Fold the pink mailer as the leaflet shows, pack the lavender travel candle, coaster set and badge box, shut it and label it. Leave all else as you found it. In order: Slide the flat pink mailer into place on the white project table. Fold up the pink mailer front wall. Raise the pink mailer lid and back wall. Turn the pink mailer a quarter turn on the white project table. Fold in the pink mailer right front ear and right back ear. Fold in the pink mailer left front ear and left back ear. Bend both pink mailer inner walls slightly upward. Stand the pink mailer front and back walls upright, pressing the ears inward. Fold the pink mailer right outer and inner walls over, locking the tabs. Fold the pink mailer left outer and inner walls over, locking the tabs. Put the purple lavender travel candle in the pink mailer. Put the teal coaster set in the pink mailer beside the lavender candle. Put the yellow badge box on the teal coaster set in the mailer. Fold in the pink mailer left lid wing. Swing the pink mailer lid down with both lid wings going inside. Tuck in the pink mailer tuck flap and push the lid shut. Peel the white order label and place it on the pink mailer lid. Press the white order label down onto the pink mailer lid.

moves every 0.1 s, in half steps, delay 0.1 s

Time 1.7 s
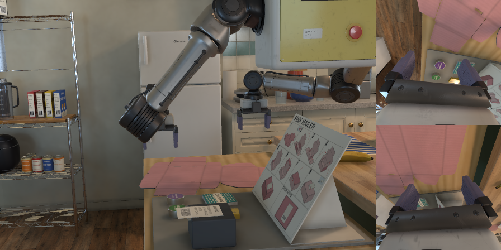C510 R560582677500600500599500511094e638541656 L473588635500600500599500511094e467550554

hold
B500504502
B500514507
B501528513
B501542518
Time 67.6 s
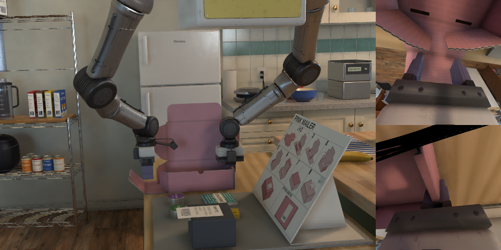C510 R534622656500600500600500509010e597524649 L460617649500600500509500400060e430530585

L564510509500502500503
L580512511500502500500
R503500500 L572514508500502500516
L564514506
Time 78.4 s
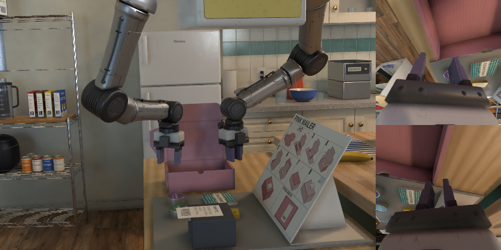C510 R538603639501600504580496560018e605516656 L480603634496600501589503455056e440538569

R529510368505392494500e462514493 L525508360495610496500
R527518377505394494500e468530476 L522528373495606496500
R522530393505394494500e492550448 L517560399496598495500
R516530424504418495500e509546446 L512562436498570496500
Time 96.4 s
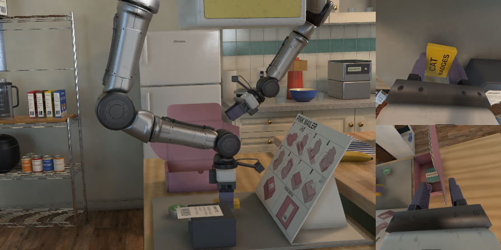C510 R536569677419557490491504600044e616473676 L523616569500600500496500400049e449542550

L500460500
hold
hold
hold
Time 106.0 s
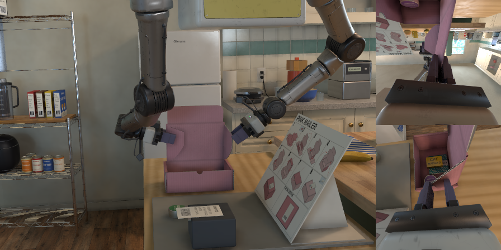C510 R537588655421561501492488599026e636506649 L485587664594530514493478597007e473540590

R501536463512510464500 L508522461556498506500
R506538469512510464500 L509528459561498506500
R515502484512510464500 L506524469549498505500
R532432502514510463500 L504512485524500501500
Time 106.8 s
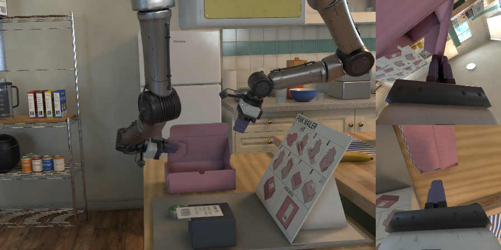C510 R541574647465591523494473596000e637516637 L487593654593523528494434575006e477544577

R365472485510508467500e312562534
R351492484508508473500
R352506489507506478500
R356526497505502486500
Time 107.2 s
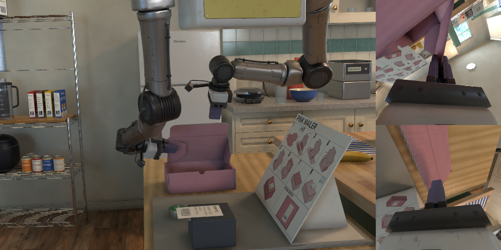C510 R516565644490594532493467594000e602527644 L486593654593523529494434574006e477544577

R389528503503500492500
R446514504
hold
hold
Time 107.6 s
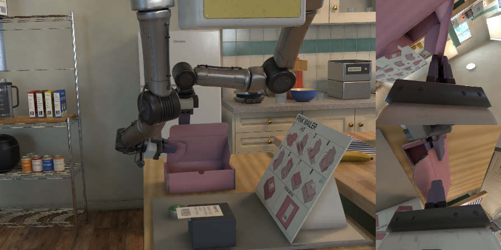C510 R494569644498594534491465593000e576529642 L486593654593523529494434575006e477544577

hold
hold
R503508480500498500500
R505516461500496500500
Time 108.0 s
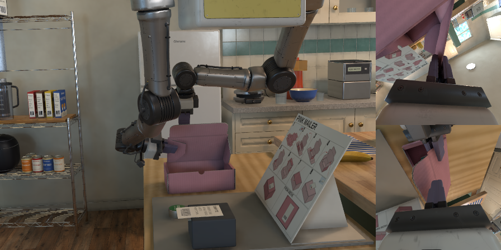C510 R494569644497594535491465593000e576529642 L486593654593523529494434575006e477544577

R505520458500496500500
R504522472502498501500
R502530474509498502500 L499500502503498500500
R504542472517500501500 L499500502504498501500
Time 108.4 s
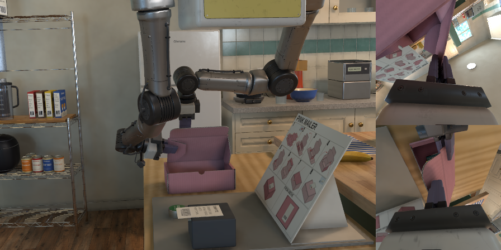C510 R495573638496593535489464593000e577531639 L486593654593523528494433574006e477544577

R503554477525500504500e494512478 L500500500503498500500
R503560487528500504500 L500500503504498498500
R501564498523500503500 L500500500507498498500
R500568507514500501500 L501502496511498499500
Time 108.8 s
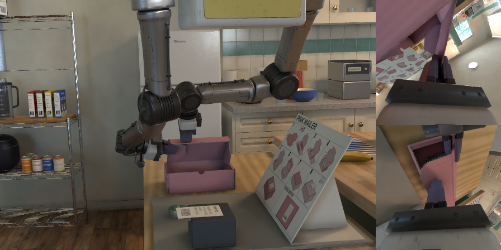C510 R495583634494586551490448585000e576534634 L486594653593523529495430571006e477544576

R501564511507498500500 L500508493517500501500
R501560511 L503512490524500501500
R500556510 L503516487529500502500
R501552506 L501520483532500502500
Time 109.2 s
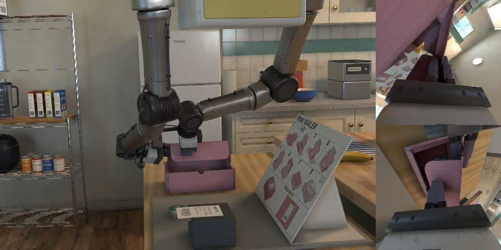C510 R495596635493581558490442581000e574535630 L487596652592520533496421561006e477544575

R501540498 L502520484532500502500
R503530492 L502520484530502500500
R502520491e492502494 L503518487526502502500
R500512493e494500498 L501516488519502502500
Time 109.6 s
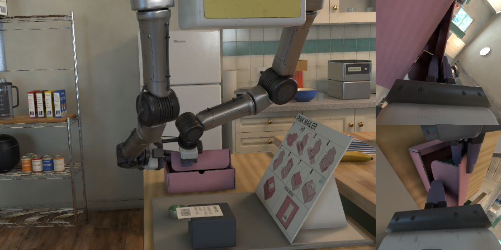C510 R495604634493582557490442581000e572537627 L487600649592514537497409541006e476544575

L502512491512502501500
hold
L499504494
hold
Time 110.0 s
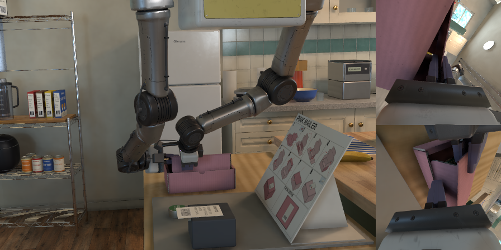C510 R495606633493582557490443581000e572537626 L487602648592511538498405532006e475544575

R500492503
R508472496497504500500
R516450492493504500500
R520436513488502499500
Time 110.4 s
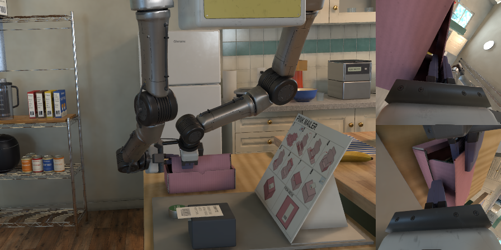C510 R496604632494582556491443582000e573537627 L487602648592511538498405532006e475544575

R524434541484502498500
R530470553482500497500
R533514546484500498500 L500500500501500498514
R525526527488500499500e522492517
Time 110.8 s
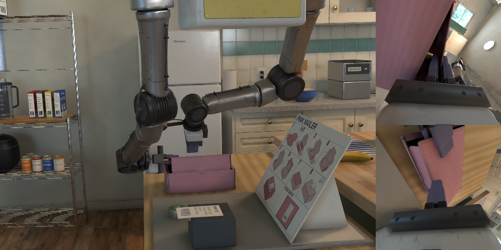C510 R501592638495588547491453588000e581534634 L487602648592511538498405532006e475544575

R513516510e510494510
R506506502 L500498500
R504504501 L497494500
L482494501
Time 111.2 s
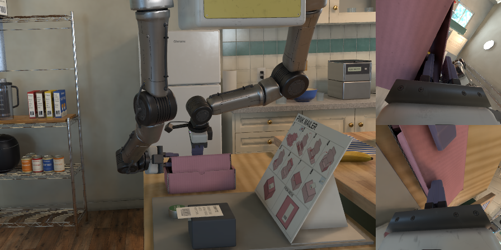C510 R505596642495591542490458590000e585533637 L487602647592511538498405532021e474544575

L458496498
L432496496
R500506497 L421498492500500500509
R499514494 L428494485
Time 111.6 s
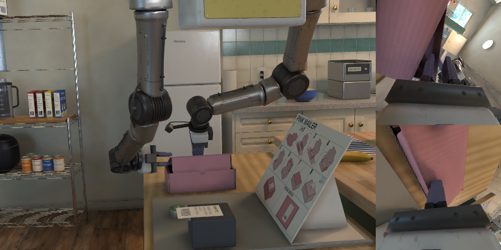C510 R505596642496591542490458590000e585533637 L479601647592511538498405532020e469544576

R500526490 L443490482
R501536488 L452488481
R501542488 L455488483
R502542491 L471492488
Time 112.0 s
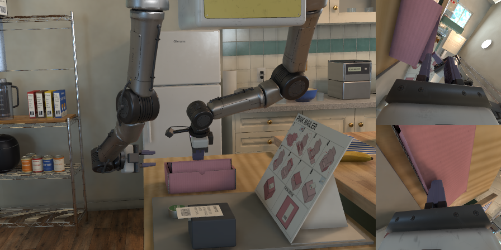C510 R505601640496590542490457590000e584534635 L465599644592511538498405532030e461543576

R500538493
R501526496
R500514497
R501506498
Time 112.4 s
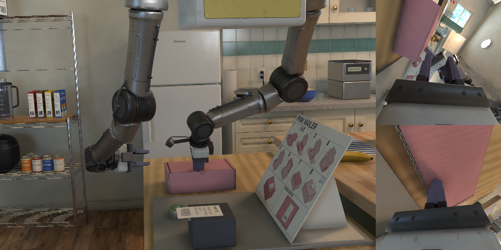C510 R505609639496590542491457590000e582536631 L462598642592511538498405532030e459543575

hold
hold
R506464515493500500500 L506500436506516499500
R513430535486500499500 L511502375511532496500e487508422
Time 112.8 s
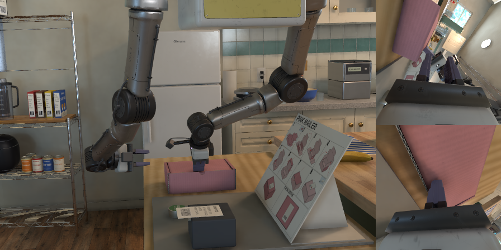C510 R505609639496590542490457590000e582536631 L462598642592511538498405532030e459543575

R516428561477500497500 L513506346512538494500e464502399
R515446579470500497500 L510504349512538494500e450492398
R512452593465500496500 L510504349512538494500e442484402
R511458584465500496500 L512504347513538493500e438476414
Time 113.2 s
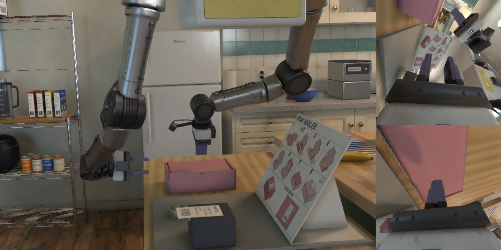C510 R508596651497596527490473596000e589530642 L464599613599506514502403524030e453543555

R505474552478500499500 L510504346512540494500e435468424
R501490518 L508504349512540494500e433462436
R501500498 L507506346512538494500e436460446
L509506348512538494500e449464451
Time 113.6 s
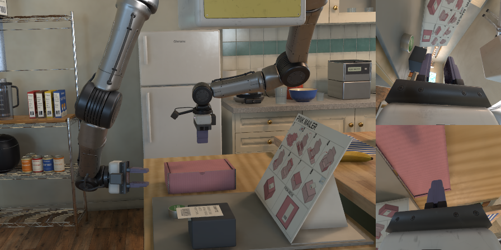C510 R510590662499599511489489599000e590524649 L466600581599501485503401513030e439537538

L511508352512538494500e463468459
L515514353511536496500e481478463
L523526362511530496500e503490467
L536534378508526496500
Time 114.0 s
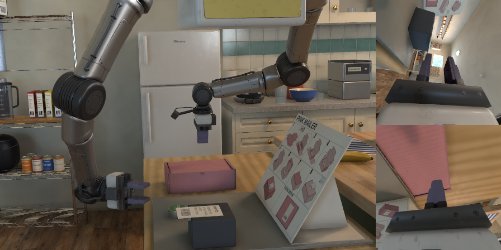C510 R510590662499599511490489599000e590524649 L468602548591499459501400504030e431530529

L554526418504516498500
L560516455503508500500
L541508483
hold
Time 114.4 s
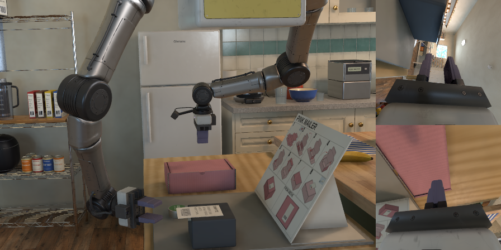C510 R510590662499599511490489599000e590524649 L479607529585499448499400500030e437531524

hold
hold
L525500497
L548500494499498502500
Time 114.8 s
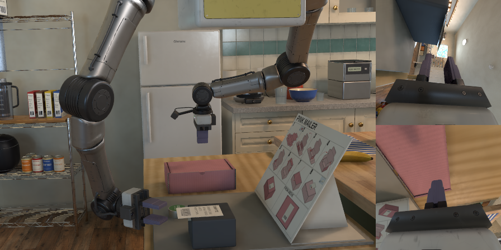C510 R510590662499599511490489599000e590524649 L480607528585500448500400500030e437531523

L553500490
L539500492502498501470
L525500494
L514500498500500500500
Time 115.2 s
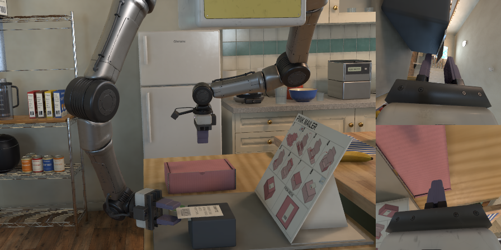C510 R510590662499599511490489599000e590524649 L490607527586500449500400500030e441532520

L506500499
hold
hold
hold
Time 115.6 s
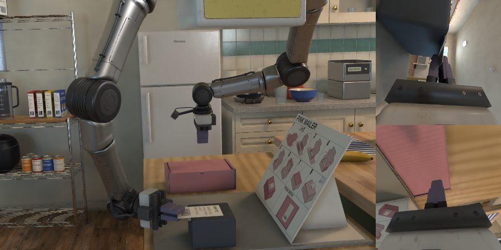C510 R510590662499599511490489599000e590524649 L492607526586500449500400500001e442532520

hold
L488498503
L474496505
L450490512
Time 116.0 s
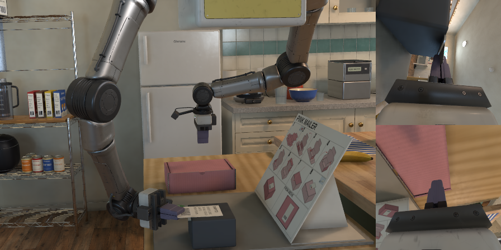C510 R511591662499599511490489599000e590524649 L491607527586500449500400500000e442532520

L439482514
L432472516
L429462516
L436454514
